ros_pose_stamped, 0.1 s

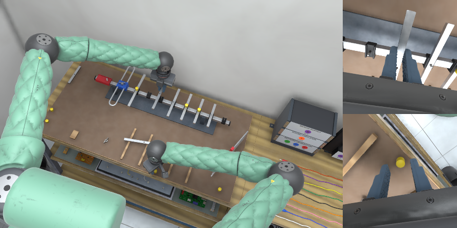R 522 47 50, 0 0 -100, -94 34 -1, 36. L 862 222 151, 0 0 -100, 17 -98 0, 11. Camera 48 -202 1455, 47 20 -86, 50 -86 7
right_pose: {position: {x: 0.5225, y: 0.0468, z: 0.0501}, orientation: {x: -0.574, y: 0.819, z: -0.002, w: 0.001}}
right_gripper: {position: 0.0358}
left_pose: {position: {x: 0.8624, y: 0.2220, z: 0.1513}, orientation: {x: 0.996, y: 0.087, z: -0.001, w: 0.001}}
left_gripper: {position: 0.0109}

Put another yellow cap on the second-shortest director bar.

right_pose: {position: {x: 0.5226, y: 0.0474, z: 0.0469}, orientation: {x: -0.575, y: 0.818, z: -0.002, w: 0.002}}
left_pose: {position: {x: 0.8623, y: 0.2197, z: 0.1505}, orientation: {x: 0.996, y: 0.091, z: -0.001, w: 0.001}}
left_gripper: {position: 0.0001}
